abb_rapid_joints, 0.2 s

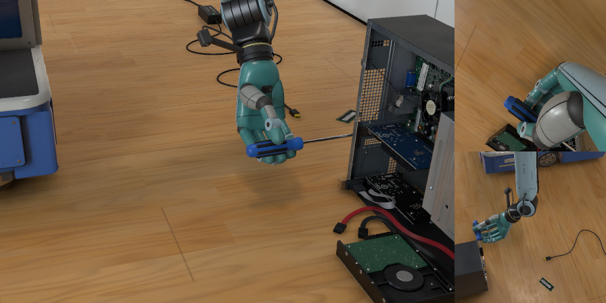R joints -91 95 34 26 -63 48 -42, 443 612 94, 98 4 -20, -20 -9 -98, 18, tips 18 39 148, 25 75 149, 4 74 149, -15 72 145, -33 71 130. Camera 1283 236 573, -83 29 -47, 32 95 3
MoveAbsJ [-90.8,95.2,33.6,25.8,-62.5,48.2,-41.6], vmax, fine, tool0;
g_MoveTo 18.1;
Set_thumb [18.4,38.5,147.6];
Set_index [25.1,75.1,149.4];
Set_middle [3.8,73.7,149.2];
Set_ring [-14.9,71.6,144.5];
Set_little [-32.6,71.2,129.9];

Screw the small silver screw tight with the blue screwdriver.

MoveAbsJ [-90.8,95.5,33.4,25.6,-62.4,48.2,-41.7], vmax, fine, tool0;
g_MoveTo 2.9;
Set_thumb [18.4,55.5,142.6];
Set_index [24.7,65.1,146.5];
Set_middle [4.7,67.7,147.2];
Set_ring [-14.3,69.7,143.8];
Set_little [-32.5,71.2,129.9];
